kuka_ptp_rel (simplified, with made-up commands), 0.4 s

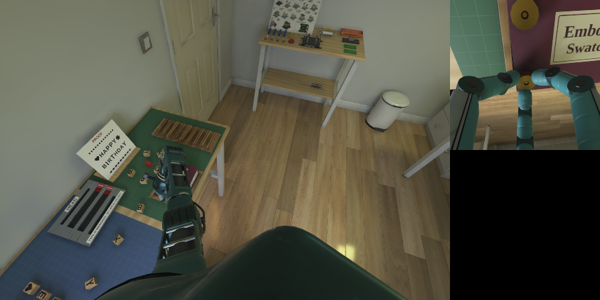R joints 35 35 53 30 -100 70, 481 -238 70, -4 -13 -99, -21 -97 14, 18, tips 0 -16 152, 16 9 151, -15 8 150. Torso joints 831. Base. Head -52 52. Camera 77 -58 870, 39 -49 -78, -78 -62 0

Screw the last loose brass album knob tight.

PTP_REL {A1 -0.54, A2 -7.59, A3 13.50, A4 -3.73, A5 21.12, A6 46.81}
GRIP(2.6)
SET_index({index_x -0.1, index_y -1.0, index_z 0.3})
SET_middle({middle_x -1.6, middle_y -0.2, middle_z 0.8})
